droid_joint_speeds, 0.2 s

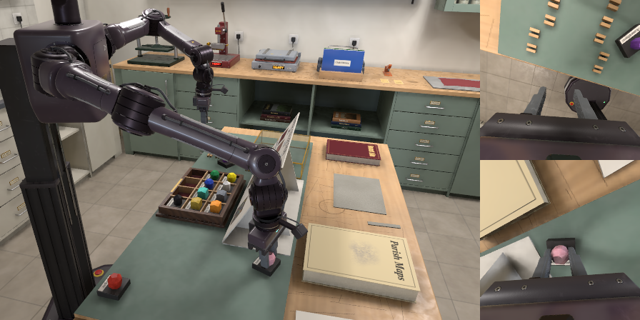R joints 83 44 -115 39 -60 26 132, 592 -478 46, 10 12 -99, -64 -75 -16, 30. L joints 110 56 -126 107 -69 5 -50, 451 289 123, 0 0 -100, -15 -99 0, 50. Torso joints 819. Base. Camera 426 -1159 673, 11 89 -45, 99 -11 2

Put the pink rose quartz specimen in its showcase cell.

[0.13, 0.11, 0.02, 0.17, -0.12, -0.06, -0.05, 1.00, 0.00, 0.00, 0.00, 0.01, 0.00, 0.00, 0.00, 0.54, 0.001, 0.000, 0.000, 0.00]
